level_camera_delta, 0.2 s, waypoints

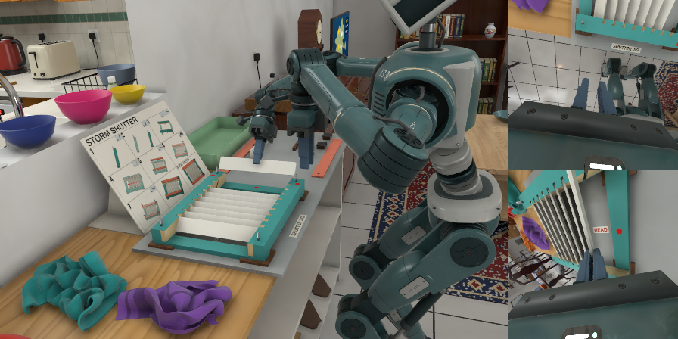R -17 495 1239, -19 80 -57, 27 60 75, 4. L 95 363 894, 0 100 0, 41 0 91, 18. Base. Camera 616, -2 39 92, 100 5 0

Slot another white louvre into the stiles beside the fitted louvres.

R482520482486501505496 L500500500 B500500500
